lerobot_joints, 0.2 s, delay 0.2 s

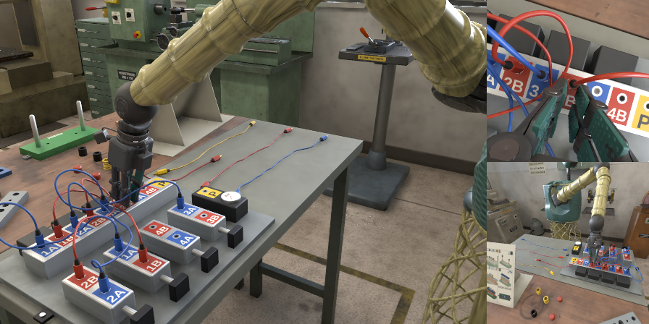R joints 121 -4 -50 96 59 -38 -1, 722 -645 87, 12 -25 -96, -95 -32 -4, 14. Torso joints 635. Camera 1036 171 548, -57 -71 -42, -77 63 -1
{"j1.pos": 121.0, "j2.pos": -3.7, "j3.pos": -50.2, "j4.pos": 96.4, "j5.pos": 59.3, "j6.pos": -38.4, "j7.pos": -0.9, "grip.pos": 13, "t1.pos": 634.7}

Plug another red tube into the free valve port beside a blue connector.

{"j1.pos": 121.2, "j2.pos": -3.6, "j3.pos": -50.1, "j4.pos": 96.4, "j5.pos": 59.4, "j6.pos": -38.3, "j7.pos": -1.0, "grip.pos": 22, "t1.pos": 635.4}
